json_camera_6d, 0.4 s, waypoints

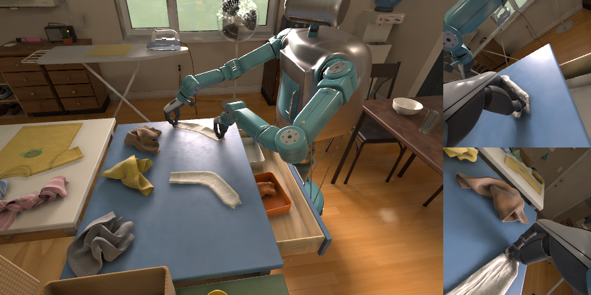R -242 -121 1185, 1 78 63, -100 6 -6, 0, tips 13 41 124, 22 47 125, 4 49 126. L -2 -54 1105, -3 76 64, 60 52 -60, 0, tips 13 -48 123, 22 -46 124, 4 -46 125. Base. Camera 785, 1 -78 -63
{"right": {"position": [-0.242, -0.121, 1.185], "rotation": [0.088, 0.627, -0.774, -0.996, 0.063, -0.063], "gripper": 0.000, "thumb": [0.013, 0.041, 0.124], "index": [0.022, 0.047, 0.125], "middle": [0.004, 0.049, 0.126]}, "left": {"position": [-0.002, -0.054, 1.105], "rotation": [0.796, -0.374, 0.476, 0.605, 0.524, -0.599], "gripper": 0.000, "thumb": [0.013, -0.048, 0.123], "index": [0.022, -0.046, 0.124], "middle": [0.004, -0.046, 0.125]}, "base": [0.000, 0.000, 0.000]}

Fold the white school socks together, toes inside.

{"right": {"position": [-0.241, -0.122, 1.185], "rotation": [0.088, 0.628, -0.773, -0.996, 0.063, -0.062], "gripper": 0.000, "thumb": [0.020, 0.081, 0.102], "index": [0.017, 0.023, 0.110], "middle": [0.005, 0.034, 0.118]}, "left": {"position": [-0.004, -0.056, 1.105], "rotation": [0.796, -0.375, 0.475, 0.605, 0.524, -0.599], "gripper": 0.000, "thumb": [0.020, -0.081, 0.103], "index": [0.017, -0.023, 0.110], "middle": [0.005, -0.034, 0.117]}, "base": [0.000, 0.000, 0.000]}
